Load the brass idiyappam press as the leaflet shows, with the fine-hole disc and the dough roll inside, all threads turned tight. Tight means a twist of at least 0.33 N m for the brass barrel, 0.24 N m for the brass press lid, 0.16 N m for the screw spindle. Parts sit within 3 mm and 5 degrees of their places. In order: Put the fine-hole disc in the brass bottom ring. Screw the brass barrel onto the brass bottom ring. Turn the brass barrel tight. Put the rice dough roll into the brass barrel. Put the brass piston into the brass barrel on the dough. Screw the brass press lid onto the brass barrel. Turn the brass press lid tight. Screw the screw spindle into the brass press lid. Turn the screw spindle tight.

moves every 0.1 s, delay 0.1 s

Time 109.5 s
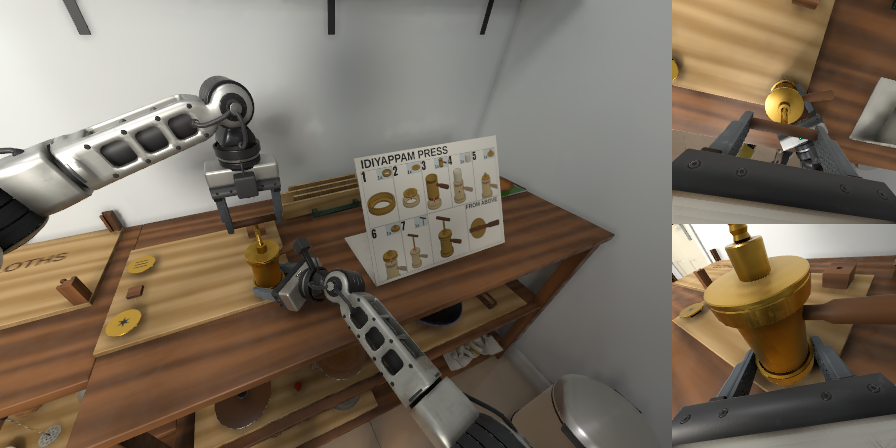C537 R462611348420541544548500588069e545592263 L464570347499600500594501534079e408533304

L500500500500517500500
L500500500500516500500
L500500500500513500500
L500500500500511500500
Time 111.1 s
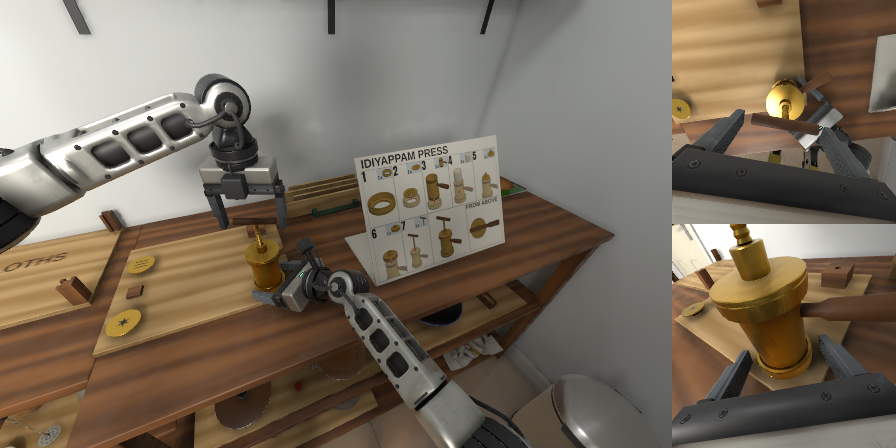C537 R465610346420541543548500588088e546592262 L463569344500600504600500500100e407532303

R528491484 L496477472514500497500
R531486484 L495475471515500497500
R532481484 L495476472514500498500
R526482487499501500500 L496481478511500499500e484491484
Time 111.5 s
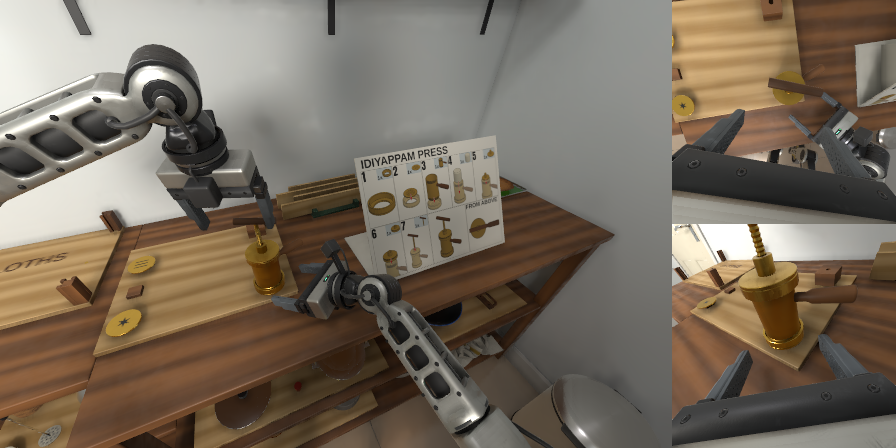C537 R478604339419541543547499588088e557597256 L461559333504597525600496499100e396530295

R518486491 L498487485507500499500
R509492496 L499494493503500499500
hold
hold
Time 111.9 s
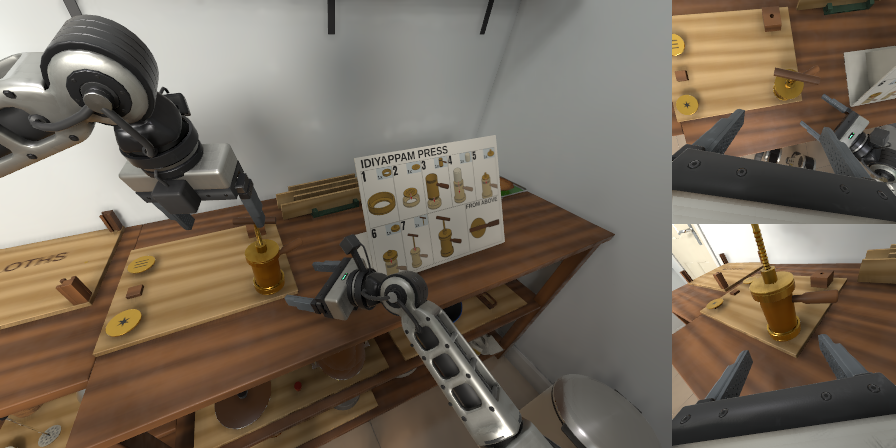C537 R484599336420541544548500588088e564598253 L460554327505594534600495499100e392527290

L500500500
hold
hold
hold
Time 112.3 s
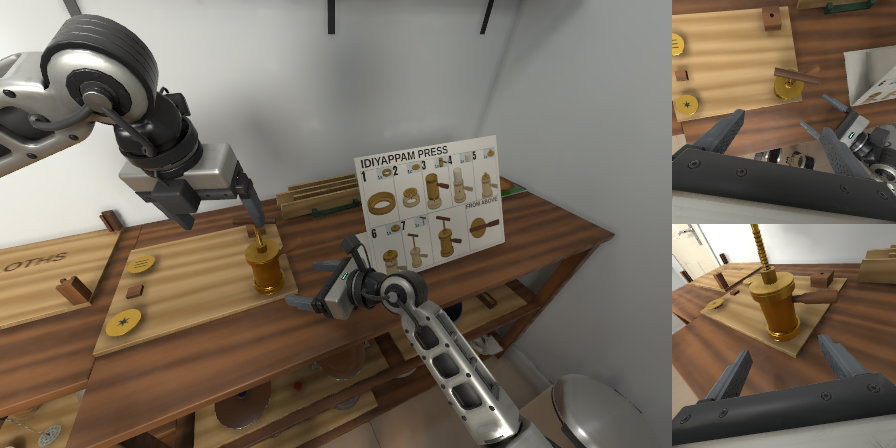C537 R484599336420541543548500588088e564598253 L460554327505594534600495499100e392527290

hold
hold
hold
hold
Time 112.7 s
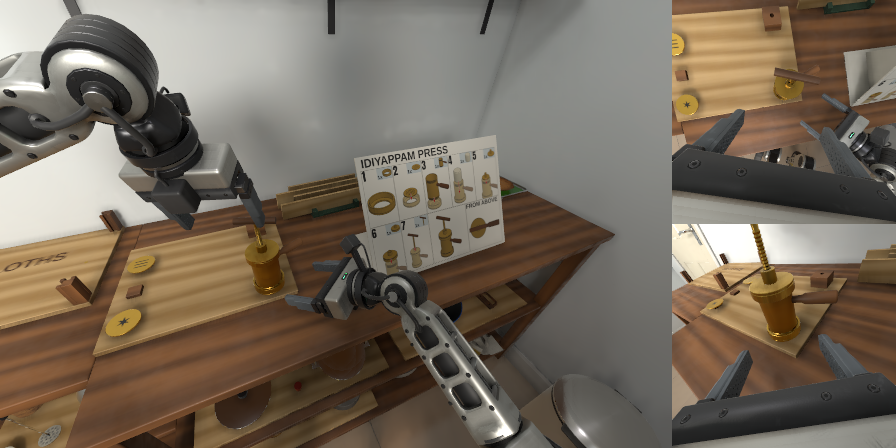C537 R484599336420541544548500588088e564598253 L460554327505594534600495499100e392527290

done
